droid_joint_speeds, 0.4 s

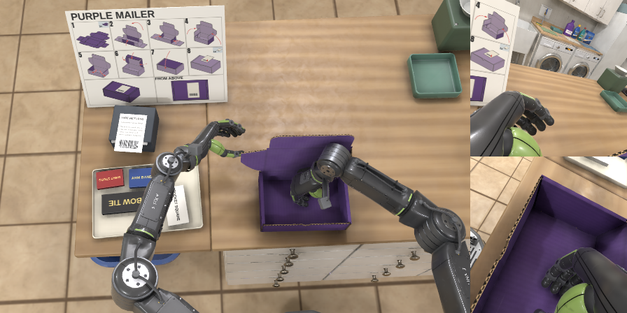R joints 70 6 -69 67 75 -89 -19, 488 20 924, -21 -38 -90, 18 89 -41, 28, tips 15 24 124, 21 67 125, 4 67 124, -13 68 121, -27 73 110. L joints 93 51 -111 69 -9 34 166, 626 214 1050, -5 -87 -50, -100 5 0, 47, tips 15 -16 125, 21 -77 125, 4 -78 125, -13 -78 122, -27 -80 109. Torso joints 453. Base. Camera 97 266 2286, 37 -3 -93, -7 -100 0

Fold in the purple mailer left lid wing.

[0.00, -0.01, 0.00, -0.02, 0.00, 0.01, -0.01, 0.65, 0.000, 0.000, 0.000, 0.000, 0.003, 0.000, 0.000, 0.003, 0.003, 0.000, 0.000, 0.000, 0.000, 0.000, 0.000, 0.20, 0.26, -0.22, 0.62, 0.05, -0.34, -0.04, 0.51, 0.000, 0.000, 0.000, 0.000, 0.000, 0.000, 0.000, 0.000, 0.000, 0.000, 0.000, 0.000, 0.000, 0.000, 0.000, -0.001, 0.000, 0.000, 0.000]
